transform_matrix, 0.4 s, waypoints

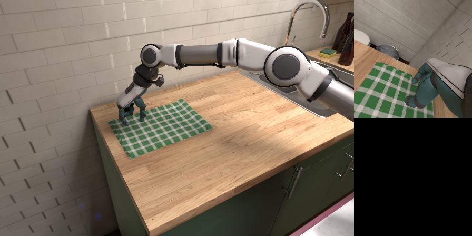R 896 442 55, -2 -11 -99, 20 97 -11, 21, tips 15 22 124, 15 73 125, 6 44 74, -10 40 66. Camera 214 649 555, 72 -40 -57, -49 -87 0
matrix: -0.980 0.195 -0.024 0.896 0.197 0.974 -0.109 0.442 0.002 -0.112 -0.994 0.055; gripper: 0.021; thumb: 0.015 0.022 0.124; index: 0.015 0.073 0.125; middle: 0.006 0.044 0.074; ring: -0.010 0.040 0.066

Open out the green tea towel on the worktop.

matrix: -0.962 -0.273 0.001 0.799 -0.273 0.962 -0.009 0.481 0.001 -0.009 -1.000 0.048; index: 0.015 0.072 0.125
